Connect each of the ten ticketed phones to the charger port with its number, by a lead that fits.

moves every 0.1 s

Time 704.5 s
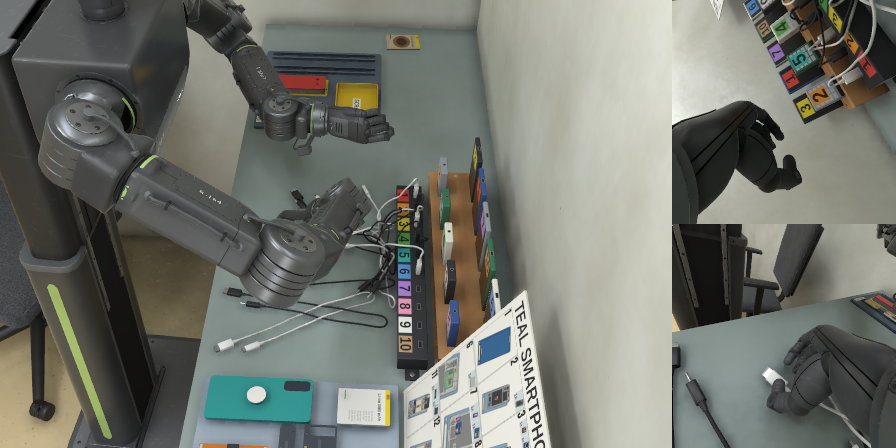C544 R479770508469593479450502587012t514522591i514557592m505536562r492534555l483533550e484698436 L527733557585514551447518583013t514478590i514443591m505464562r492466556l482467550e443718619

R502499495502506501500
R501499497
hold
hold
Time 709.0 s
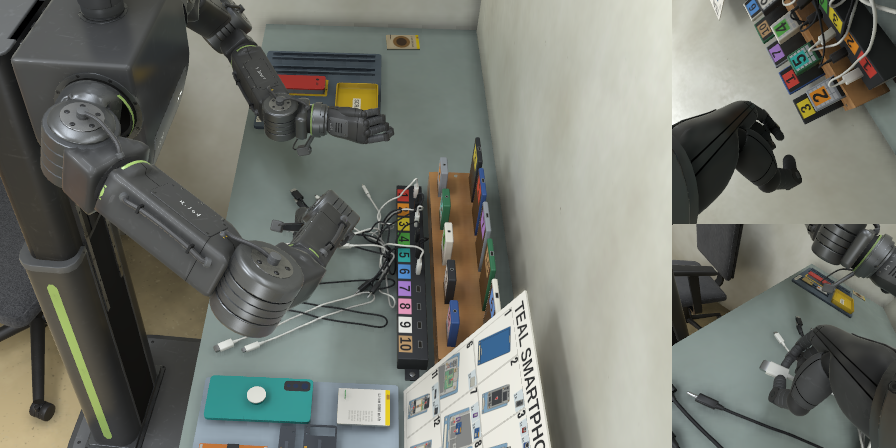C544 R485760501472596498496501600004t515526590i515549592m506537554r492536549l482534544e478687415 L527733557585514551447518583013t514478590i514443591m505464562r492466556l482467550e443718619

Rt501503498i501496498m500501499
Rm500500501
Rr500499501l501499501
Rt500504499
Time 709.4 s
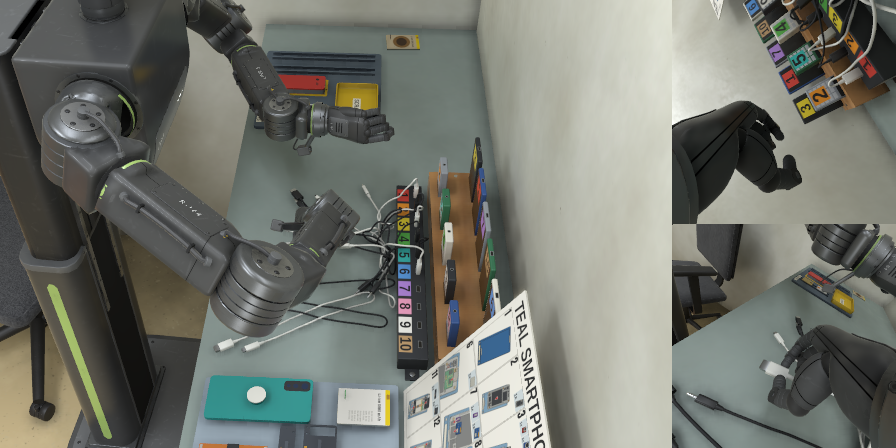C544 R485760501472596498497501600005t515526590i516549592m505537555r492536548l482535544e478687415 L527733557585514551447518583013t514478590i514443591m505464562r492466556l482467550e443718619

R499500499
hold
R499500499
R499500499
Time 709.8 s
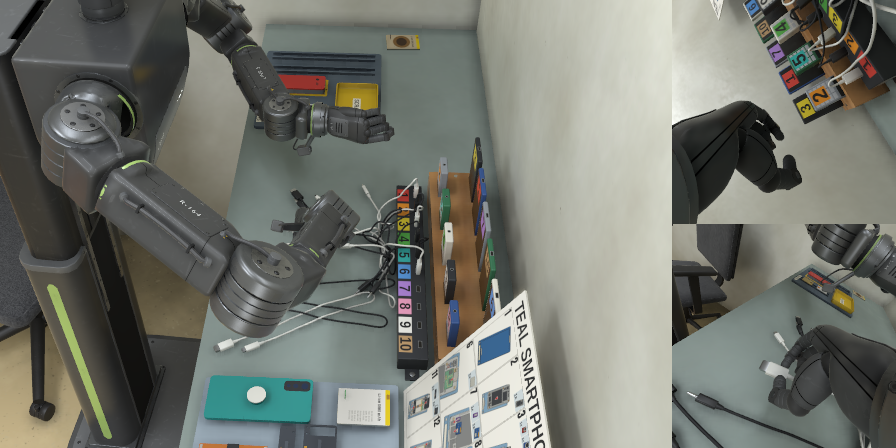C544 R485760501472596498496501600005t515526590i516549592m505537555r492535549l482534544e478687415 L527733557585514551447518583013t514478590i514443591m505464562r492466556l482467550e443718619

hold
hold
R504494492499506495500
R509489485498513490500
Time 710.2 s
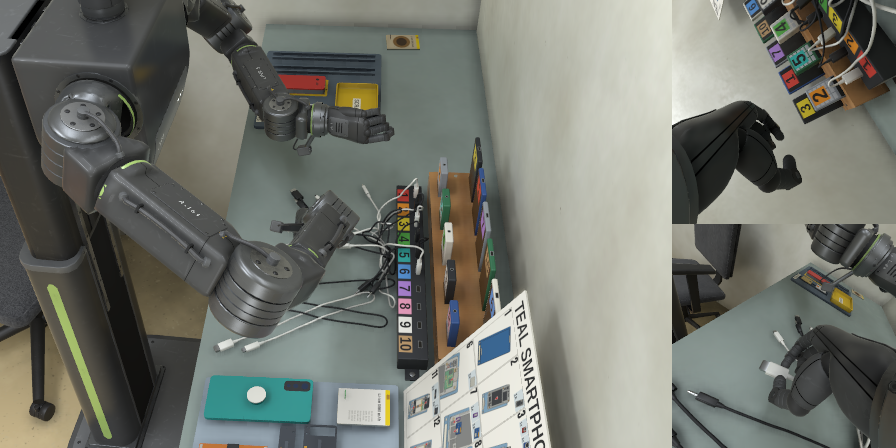C544 R486759500474597498499502600005t515526590i516549592m505537555r492535549l482534544e477687415 L527733557585514551447518583013t514478590i514443591m505464562r492466556l482467550e443718619

R513486479497517485500
R513486479496517483500t501504498
R513488481495516482500t501505498
R513490484494515481500t501506498i501495498m500500499r500501499l500501499
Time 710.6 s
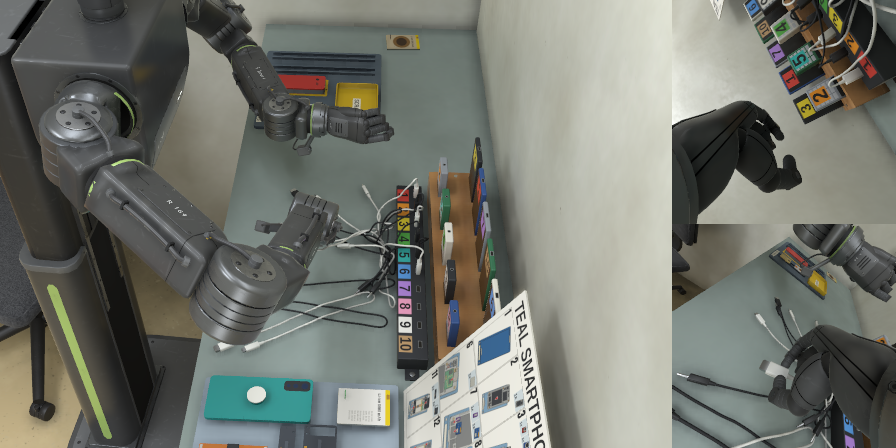C544 R491755493492600497519505598005t515526590i516549592m505537555r492535549l482534544e473680407 L527733557585514551447518583013t514478590i514443591m505464562r492466556l482467550e443718619

R514492486494514481500t501507497i501494497
R514494487493514480500t501504498i500496498
R514495487492513480500t501503499
R514496488492513480500t501504499m500500501l500499501 L499499499
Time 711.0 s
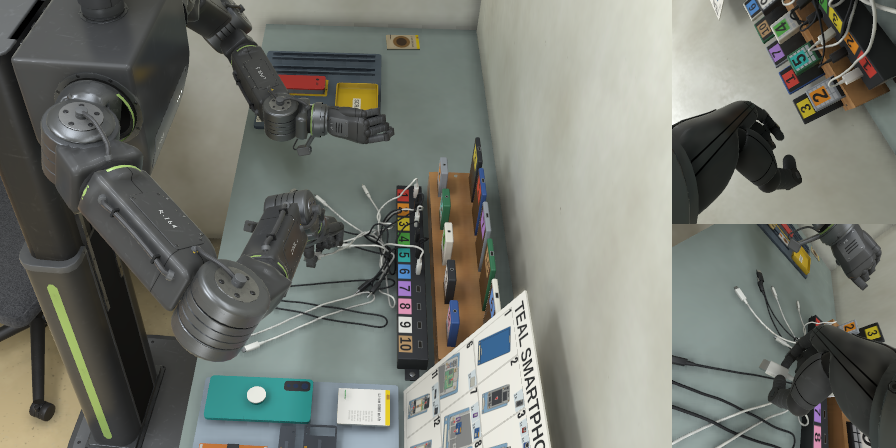C544 R496753489513599488535506593005t515526590i515549592m506537554r492536548l482535543e468683403 L527733557585514551447518583013t514478590i514443591m505464562r492466556l482467550e443718619

R514496488492513479500t501505498 L499497493
R515496488492512479500i501495497m500501500l500499500 L499495486
R516497488492510478500t500507497i501494497m500501499l500501499 L499492477
R518497488492508478500i501493497r500500499 L499491470
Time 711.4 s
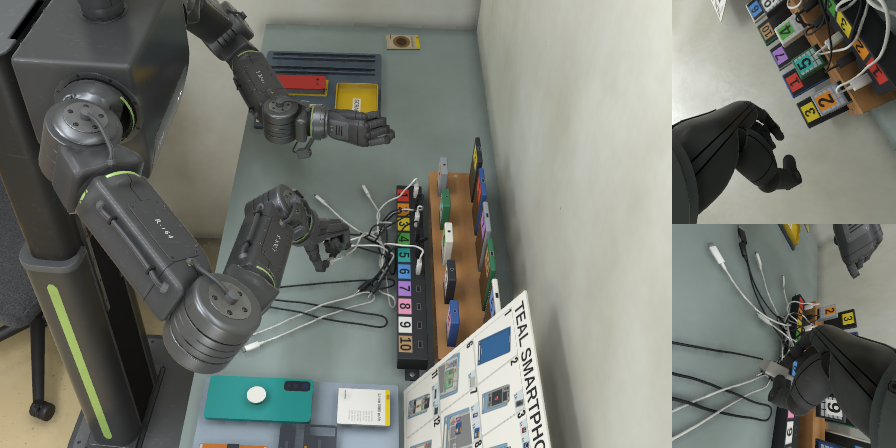C544 R502752484533592477548505588005t515526590i515549592m505538554r492536548l482535543e465689403 L527732552585514552447518583013t514478590i514443591m505464562r492466556l482467550e444720617

R519499487492505477500t501508496i502493496m500500499 L499492464
R521500487492503476500 L499493460
R523501487492498477500i501493496m500500499e496509501 L499497458e513523463
R525501488492494477500t501508497e496505499 L499499457e513521462
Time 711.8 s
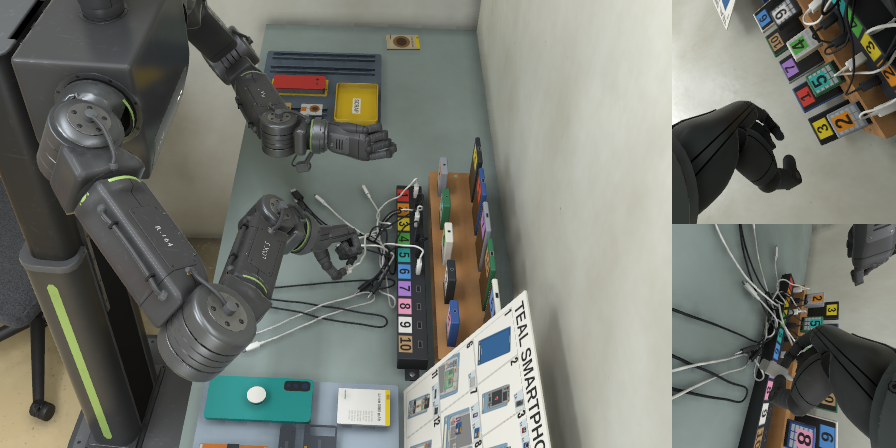C544 R510752480554578469551499586004t515526590i516548591m506538553r492536547l482535543e463693403 L527730539584514552446518583013t514478590i514443591m505464562r492466556l482467550e448728606

R526502489492489479500t501507497i500494497 L499504457e512519461
R527503490492487480500t501504498i501497499 L499507458
R526504490492485482500t501505497i501496498 L498511459500500501500
R526504490492485482500t501506497i501495498 L498513460
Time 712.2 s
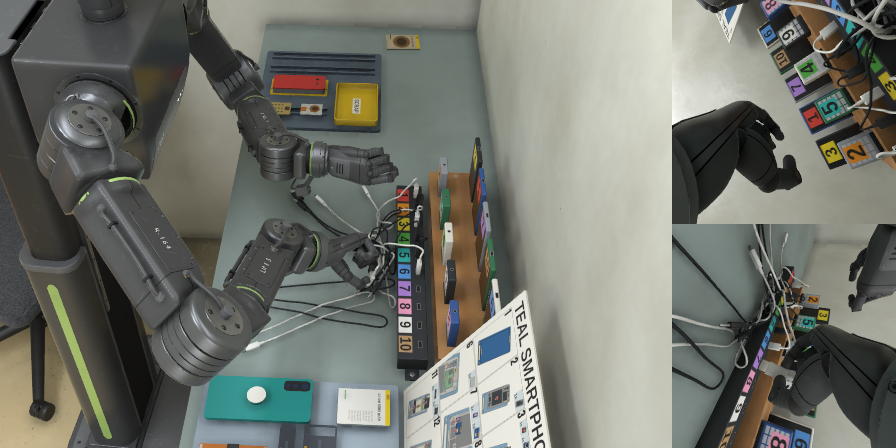C544 R520753477574561472537497593005t515526591i516548591m506538553r492536547l482535543e462694402 L527732525584514552446518582013t514478590i514443591m505464562r492466556l482467550e451734593

R526504490493485482500t501507497 L498515463
R526504491493485482500t502508496i501494497 L499516467
R526504494494486483500 L499516473
R525504499495487485500i501493496 L499514478
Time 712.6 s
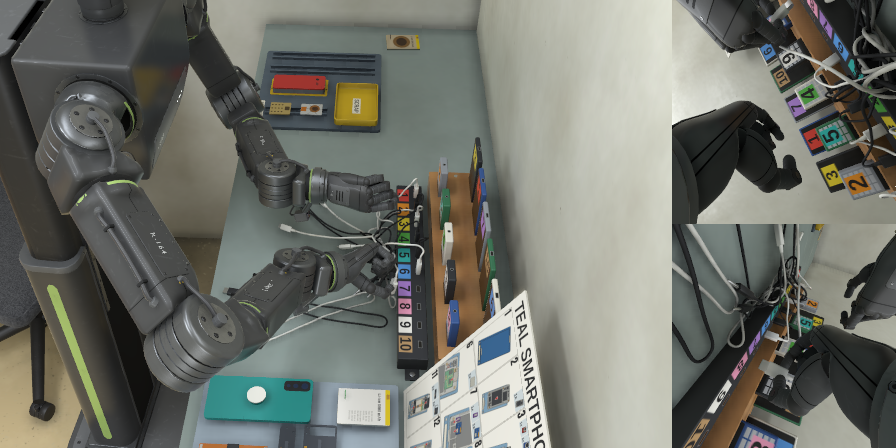C544 R528753474587545481523498597005t515526591i516548592m506538553r492536547l482535543e459695401 L527737515584514552446517582013t514478590i514443591m505464562r492466556l482467550e452738582

R525507509499489489500t500509496i501492496e506511510 L499509486
R526508518502490493500
R524508523503492497500t500507497i501493497
R519506522503494499500t501508496i502492496
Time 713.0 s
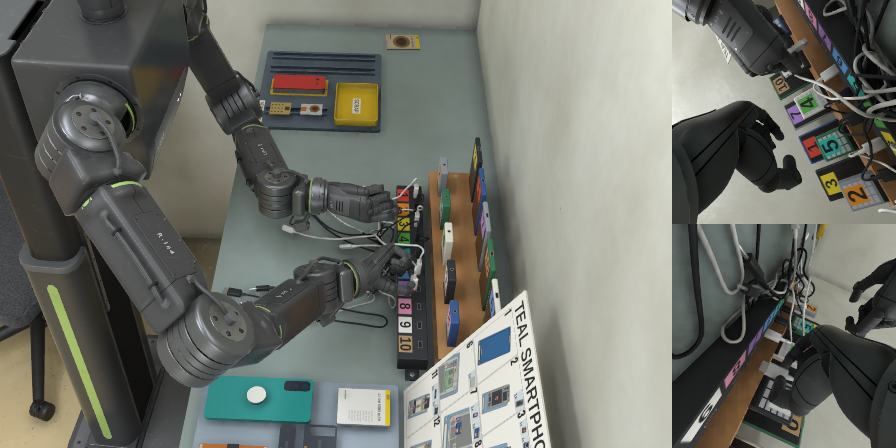C544 R538756480593536492510496599005t514526591i515548591m506538553r492536547l482535543e462699405 L527740512584514552446517582013t514478590i514443591m505464562r492466556l482467550e452739578

R511504515502496499500t501509496
hold
Rt501507497i500494497
Rt501505498i499496498
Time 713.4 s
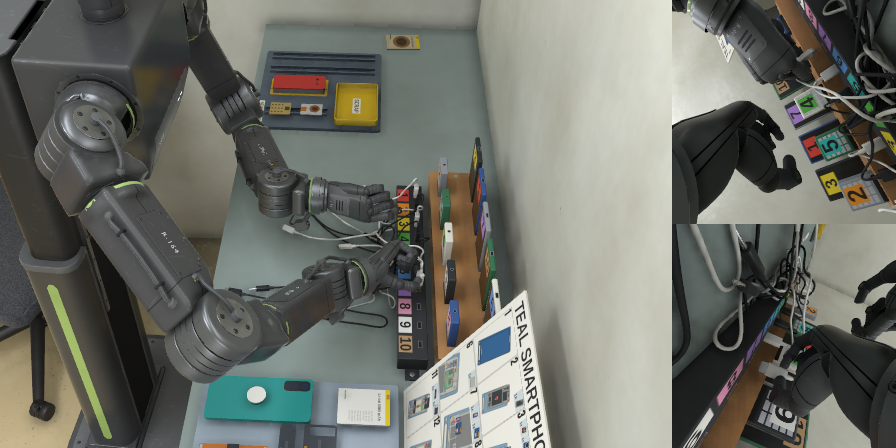C544 R540757482593535495507495600005t514526591i516548591m506538553r492536547l482535543e464702408 L527740512584515552446517582013t514478590i514443591m505464562r492466556l482467550e452739578

Rm500499501r500500501l500499501
Rm500499502
Rr500499501
hold
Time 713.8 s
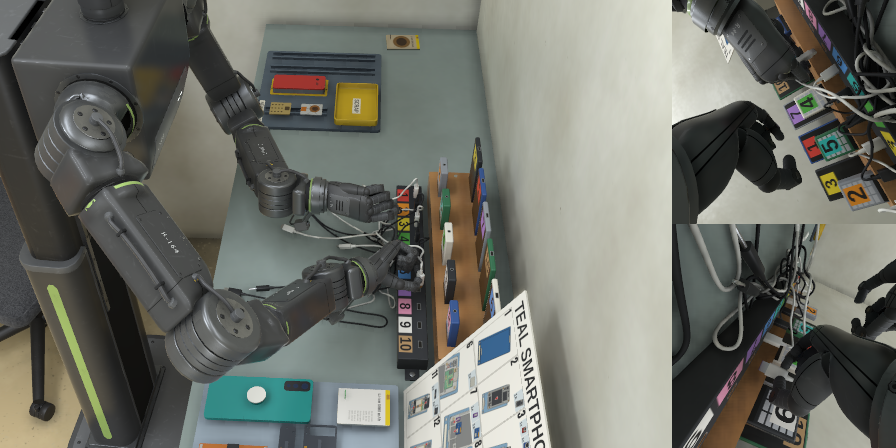C544 R540757483593535495507494600004t514526591i515548591m506537554r492536548l481534544e464702408 L527740512584515552446517582013t514478590i514443591m505464562r492466556l482467550e452739578

R500498501 L499499502
hold
R500498502
hold
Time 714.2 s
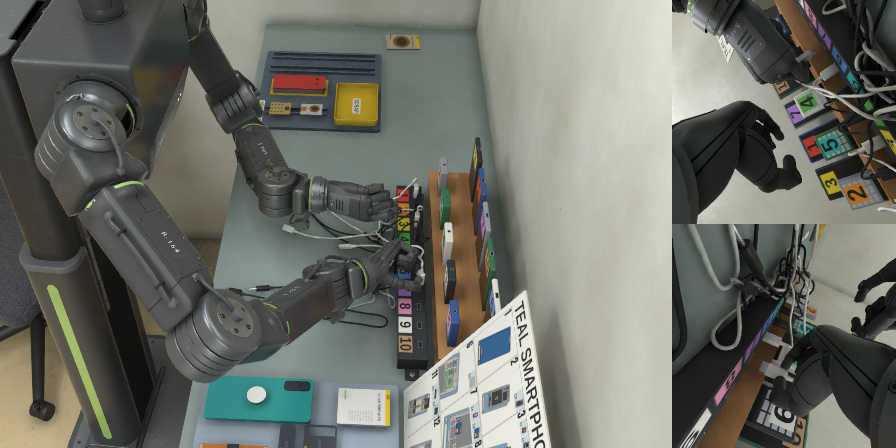C544 R540757483593535495507495600004t514526591i515548591m506537554r492535548l481534544e464702408 L527739512584515552446517582013t514478590i514443591m505464562r492466556l482467550e452739579

hold
hold
R495496500501503502500 L499498507
R490493499500507504500t501504498i501497499m500500502r500500501l501500501 L500497516
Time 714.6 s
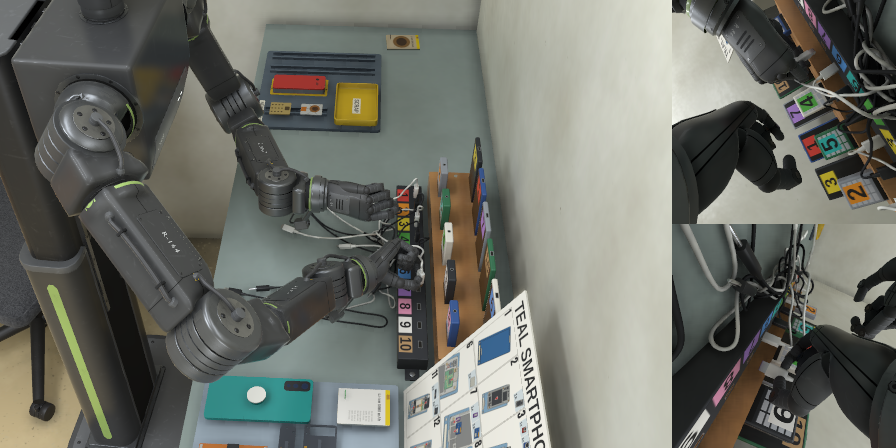C544 R540756483593536494509494599004t514526591i515548591m506537554r492535548l481534544e464701408 L527739513584515552446517582013t514478590i514443591m505464562r492466556l482467550e451739579

R484489498500511507500r500500502l501500502 L500496525e500494524
R478487498499515510500 L499495532e499491531
R473487499501517514500m500500501 L499494537
R468489501502517516500 L499494541
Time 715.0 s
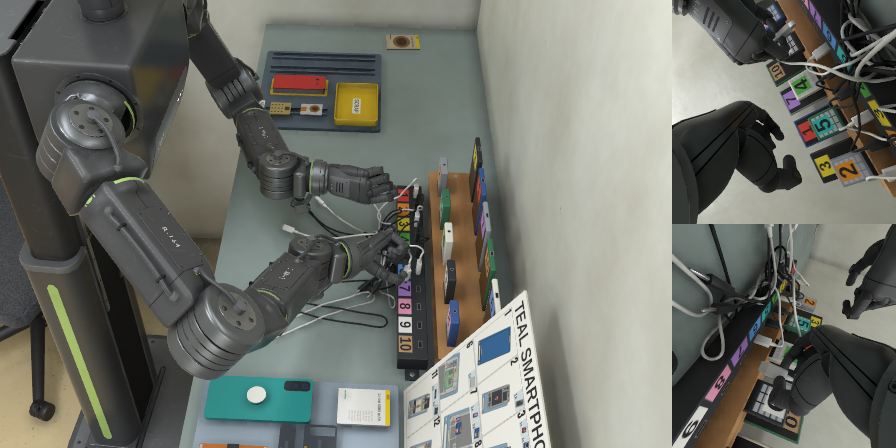C544 R533753481586547480525496597004t514526591i516548592m506537556r492535550l482534546e465697407 L527738523584515552446517583013t514478590i514443591m505464562r492466556l482467550e451736588

R464493503504516518500 L499494543
R463494505506515519500e504494500 L499493543
R463496507508514520500e504496501 L499493543
R464496507509513520500t500505498i500496499e504496502 L499493543
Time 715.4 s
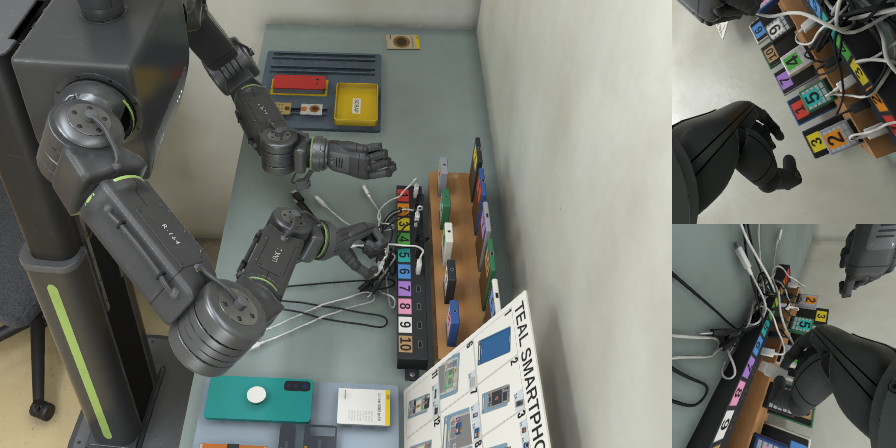C544 R522751482572563471540497591004t514526591i516548592m506537557r492535550l482534546e466695406 L527736535584515552446517583013t514478590i514443591m505464562r492466556l482467550e448731601

R465497509509512520500i500496498 L500493543
R466497510509511521500m500500499r500500499l500500499 L499493543
R467498512508509522500t501505498 L499493543
R470499514508506523500 L499493540e494470534
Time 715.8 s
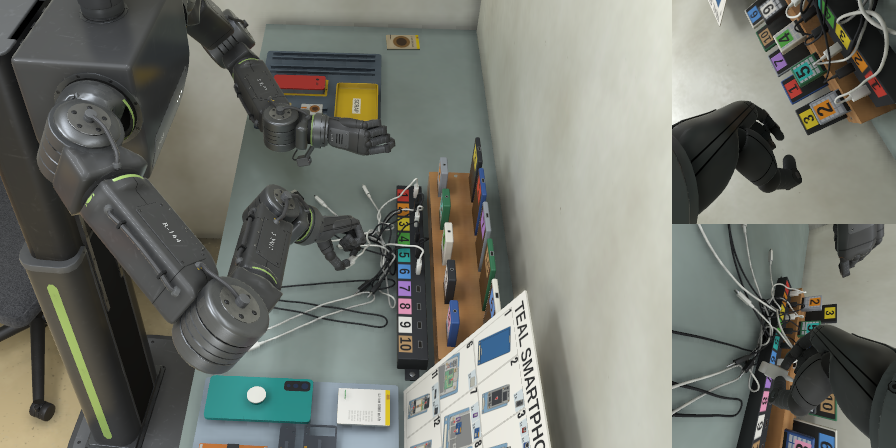C544 R509751486548583470553500585004t514526591i515548592m506537556r492535550l482534545e467695407 L527734551584515551447517583013t514478590i514443591m505464562r492466556l482467550e445723613

R473499516508503523500 L499495529
R476501517508500523500
R478501519509498524500
R481502520509497524500
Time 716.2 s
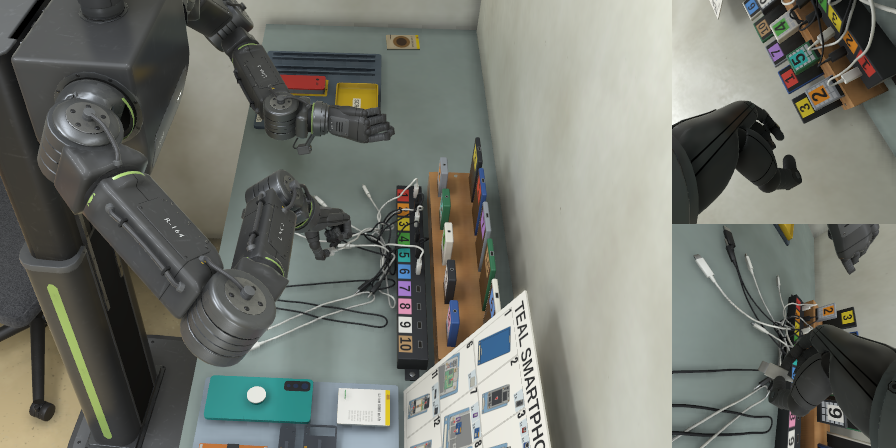C544 R501752491527593477553505584004t514525591i515548592m506537556r492535550l482534545e469693408 L527733557584515552446518583013t514478590i514443591m505464562r492466556l482467550e444717620

R482502521509496524500
R483503522508496523500
R482504524508497523500e514495513
R482506526508498524500
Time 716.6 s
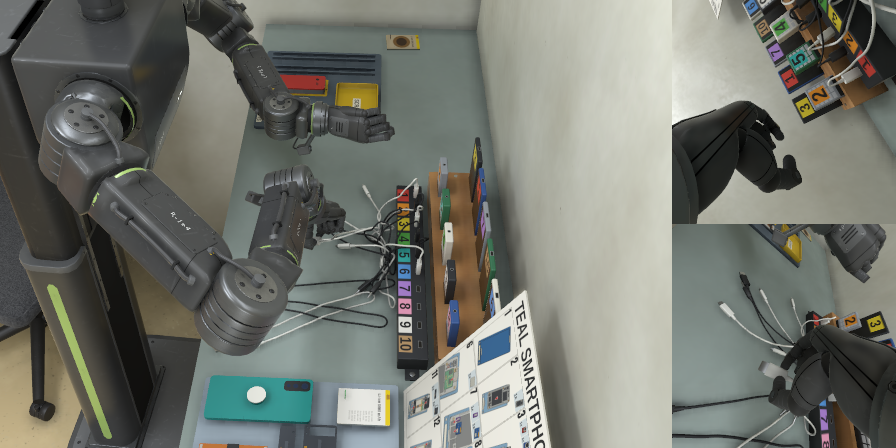C544 R494754499499599487547512588004t514525591i515548592m506537556r492535550l482534545e473691411 L527733557584515552446517582013t514478590i514443591m505464562r492466556l482467550e444717620

R480511531507499525500
R480516536506501524500
R479523543504504523500
R479528548502507522500
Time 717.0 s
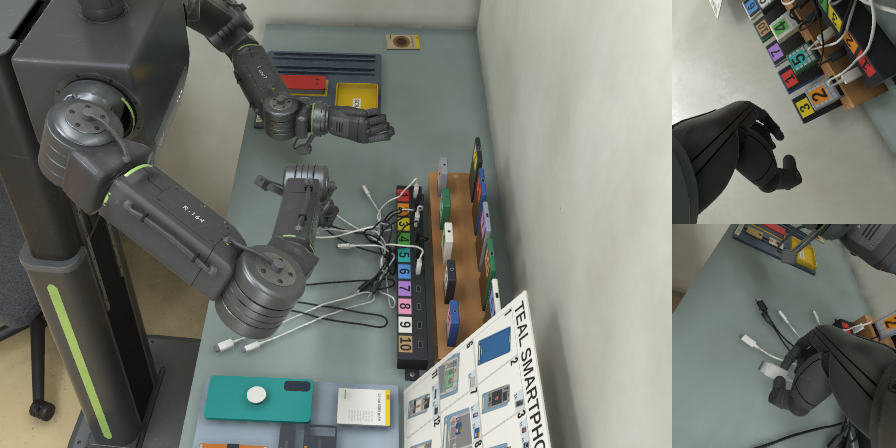C544 R487759512472596493544519588004t514525591i515548592m506537556r492535550l482534545e478695420 L527733557584515552446517582013t514478590i514443591m505464562r492466556l482467550e444717620

R481528546500507519500
R483525540500507516500
R489516526500505510500
R493508513
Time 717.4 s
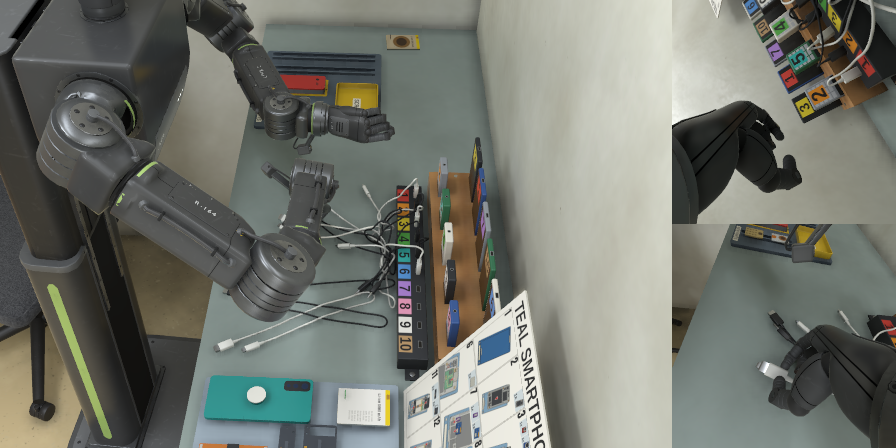C544 R482767524455589495546528584004t514525591i515548592m506537556r492535550l482534545e481703433 L527733557584515552446518582013t514478590i514443591m505464562r492466556l482467550e444717620

hold
Rt500504498i500497499
Rm500500501r500500501l500500501
hold
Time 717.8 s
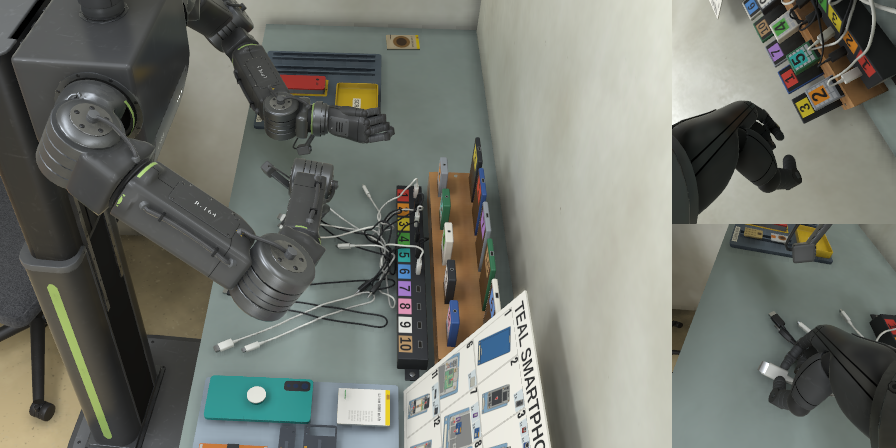C544 R481767525455589496547528584004t514525591i515548592m506537556r492535550l482534545e480704434 L527733557584515552446517582013t514478590i514443591m505464562r492466556l482467550e444717620

hold
hold
R499500498
L499499498
R499500498
